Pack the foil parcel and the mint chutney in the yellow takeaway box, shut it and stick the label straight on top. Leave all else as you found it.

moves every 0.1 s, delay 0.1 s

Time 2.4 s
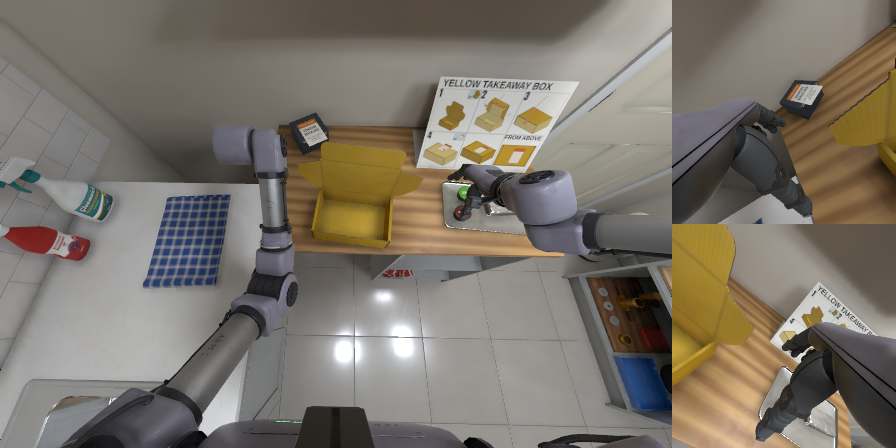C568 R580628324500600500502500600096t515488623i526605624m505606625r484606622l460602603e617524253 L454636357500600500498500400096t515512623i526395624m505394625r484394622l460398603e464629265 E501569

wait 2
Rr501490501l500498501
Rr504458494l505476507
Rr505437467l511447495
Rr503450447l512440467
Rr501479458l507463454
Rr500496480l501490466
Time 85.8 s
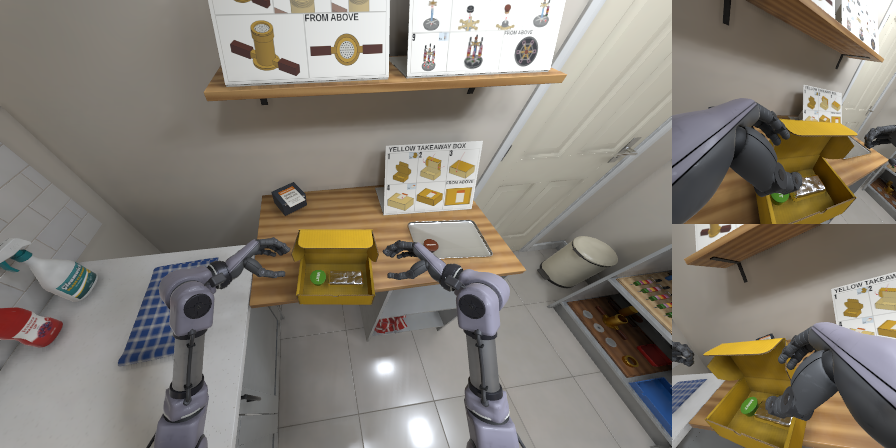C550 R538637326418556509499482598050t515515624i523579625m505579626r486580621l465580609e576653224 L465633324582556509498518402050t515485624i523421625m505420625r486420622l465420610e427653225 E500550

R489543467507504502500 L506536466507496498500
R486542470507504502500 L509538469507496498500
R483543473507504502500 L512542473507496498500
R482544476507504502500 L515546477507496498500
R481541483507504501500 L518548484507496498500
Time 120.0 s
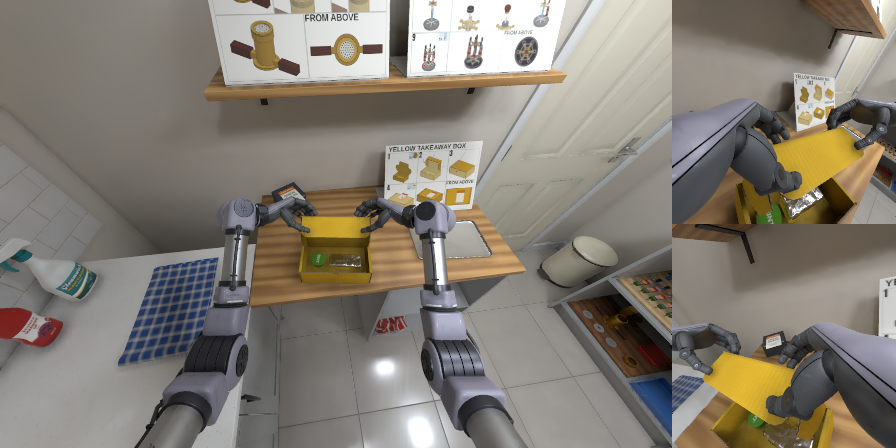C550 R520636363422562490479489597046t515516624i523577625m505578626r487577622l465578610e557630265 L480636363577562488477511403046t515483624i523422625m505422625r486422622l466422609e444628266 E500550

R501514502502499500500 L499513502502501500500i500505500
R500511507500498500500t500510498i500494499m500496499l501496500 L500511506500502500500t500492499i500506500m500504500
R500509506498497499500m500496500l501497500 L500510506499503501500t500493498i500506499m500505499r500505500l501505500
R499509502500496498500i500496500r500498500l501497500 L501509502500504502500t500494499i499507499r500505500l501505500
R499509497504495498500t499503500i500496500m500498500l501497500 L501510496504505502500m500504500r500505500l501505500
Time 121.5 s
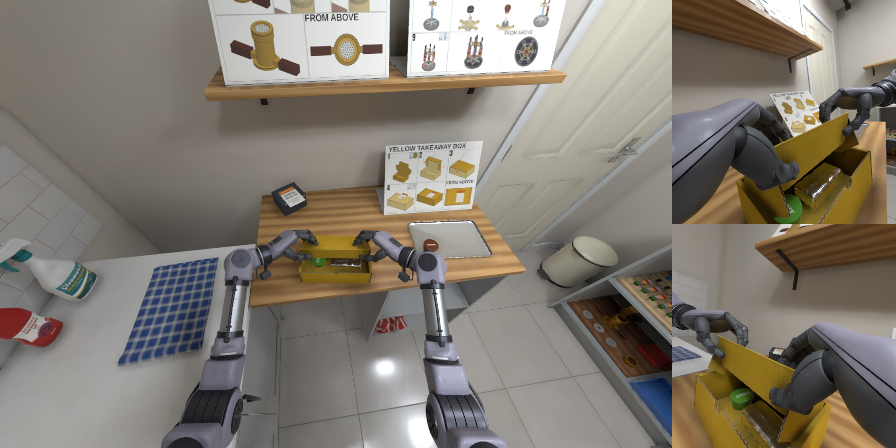C550 R520656351428567518464442573030t516526624i523571625m505571625r487570622l468566610e559646245 L480656351572568516462557427029t517473624i523429625m505429625r487430622l467432609e441645247 E500550

hold
Lt500497499i500501500m500501500
R500502499501499500500t499500500i500500499 L500502500501501500500
R500508496507499500500 L500508497507500500500t500496499
R499515493513500500500 L500514493513500501500t499498499m500499500r500499500l500498500
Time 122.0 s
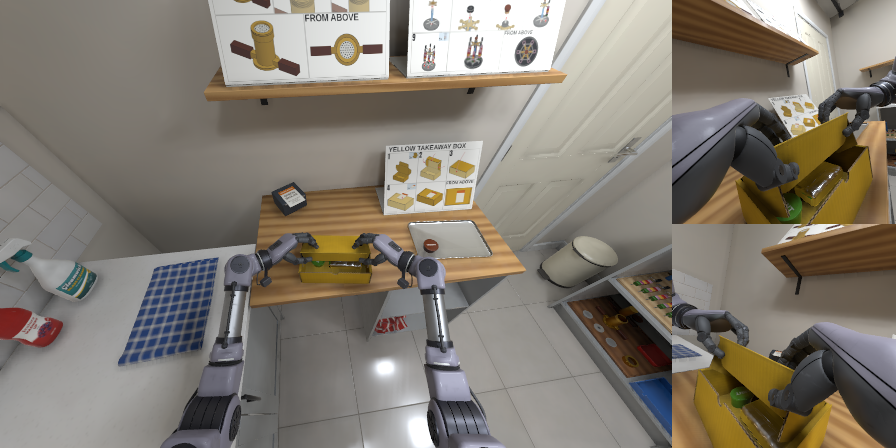C550 R520657350429567520463440571033t516524624i523571626m505571626r487570622l468566610e560647244 L480657350572567518462560430030t517473624i523429625m505429625r487430622l467431609e440646245 E500550

R500516490511499497500t500501500i500499501 L500515490511501503500i500500499
R501511492506498493500t500499500i500501501m500501500r500501500l500501500 L500511491506503506500r500499500
R501504494500496489500m500501500r500502500l500502500 L499504493500504510500t500501499i500497499m500496499r500496500l499496500
R501501493494495487500t500501500i500499500m500499500r500501500l500501500 L499500493495504514500t500499499i500499500m500499499r500498500l500499500
R501499494492496486500t500501500i500499500m500499500l500501500 L499499494493504515500t499505500i500496500m500496499r500495500l499495500
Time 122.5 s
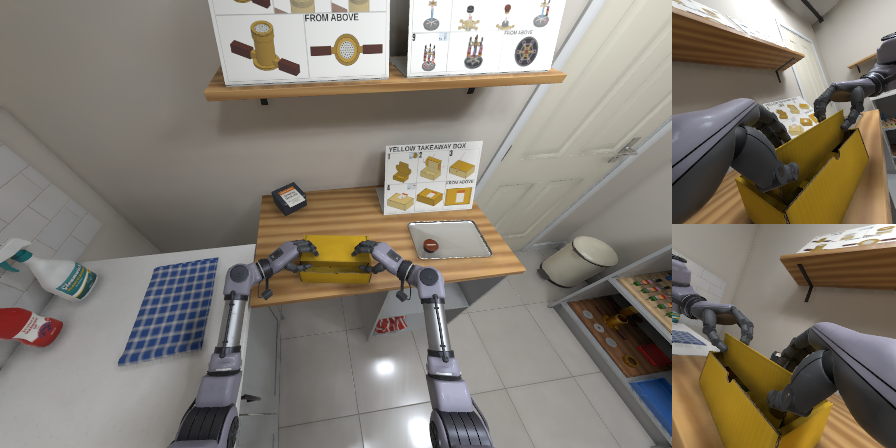C550 R520663346434570527455434561037t516521624i523573626m505574626r487571622l468567610e560650240 L479663346567570525454565440032t516474623i523427624m505426625r487428622l467429609e440649241 E500550

R501500494493496485500t500500499i500500499m500500499r500501500l500502500 L499500494493504515500t499505501m500499501r500497500
R501504493495498484500t499496499i500505499m500503498r500505500l499506500 L498503494495502516500t499511501i501494501m500495501r499494500l499493500
R502508492497501483500t498499500i500502500m500499499r500502500l499504500 L498507493498499516500t499506501i500498501m500499501r500498500l499497500
R502513492501503485500t498496500i500504500m500501499r500504500l499506500 L498512492502498515500t500507501i500495501m500496500r500496500l499495500
R501516492505503488500m500501499r500503500l498507500 L499515492505497512500t500503501i500499500m500499500r500499500l500499500
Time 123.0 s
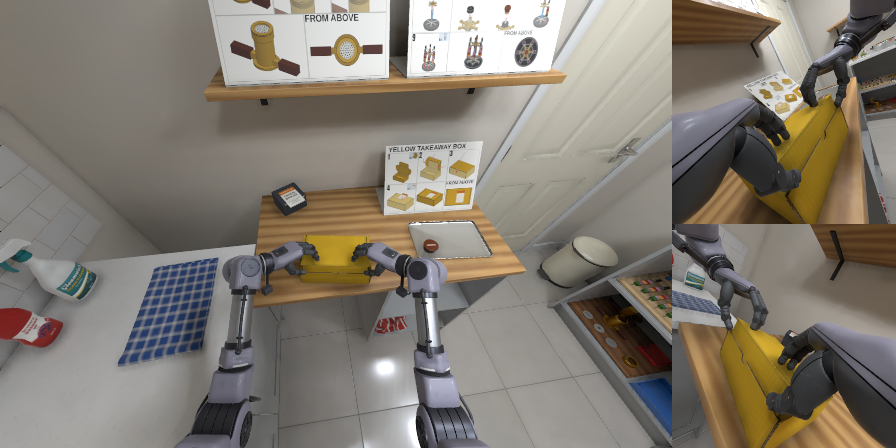C550 R522665342456588516437456564045t516518624i523577625m505579625r487575622l467572610e553649242 L478665342545588515436543436047t515483624i523421625m505421625r486421622l465421609e447648242 E500550

R500518493509502492500t500493500i500505500m500504499r499507500l498509500 L500517493509497507500t500505500i500496500m500496500r500496500l499496500
R499519495511502496500t500491501i501507500m500507500r499509500l498510500 L501518495511498504500t500507500i501493500m500493500r499493500l499494500
R499515497508502498500t500491500i501508500m500510500r499509500l498508500 L500515497509499502500t500507500r499493500l499496500
R499509499505501499500t500494500i501507500m500509500 L500508500506499500500t500505500i500496500
R499503501503500500500l500502500 L500503501l500499500
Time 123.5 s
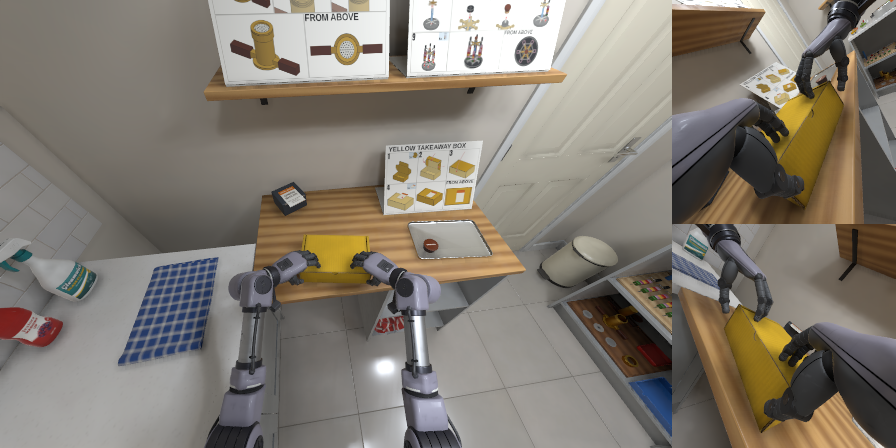C550 R522674340469590531435456562062t515509625i524585626m505587625r486585622l464586610e547652233 L477674340532590530433544440063t515491624i524413626m505414625r486414622l464414609e452652234 E500550

Rm500500501 Ll500499500
Rm500497501
Rm500496501 L500501500l500499500
R501498500t500498500i500502500m500499500r500502500l499503499 L499499499t500502500i500499500m500498500r500498500l499497500
R505488499i500501500 L495488498i500498500
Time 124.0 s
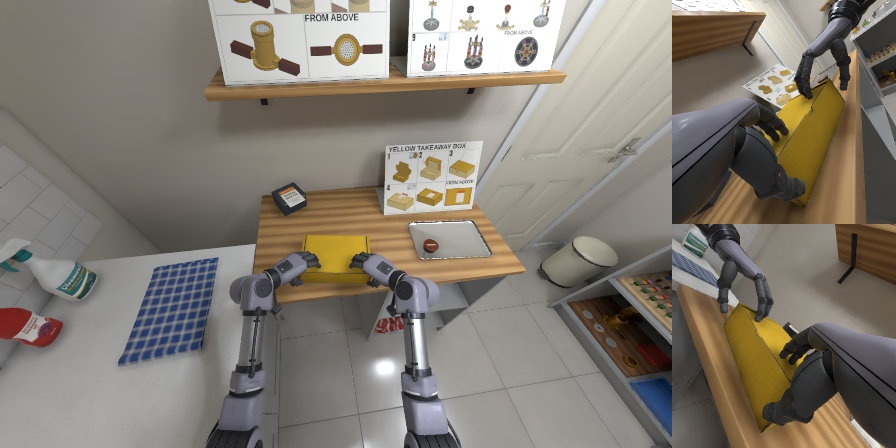C550 R522674340468589533435454560069t515506624i524589626m505589626r486587622l464587610e547653232 L477674340532589532434546441066t515494624i524412626m505412625r486413622l464413609e452652233 E500550

R510476497t500498500m500501500r500503500l499503499 L490475497i500499500
R518469494497504503500m500501500 L483469494497496498500t500502500i500498500m500498500r500498500l500499500
R524469491494508505500t500498500i500501500m500502500r500502500l500502499 L477469491494492495500l499497499
R527473489493511507500 L474473489493489493500t500502500i500498500r500498500
R526475489492512508500r500501500l499502499 L473476490492487492500t500502500m500499500
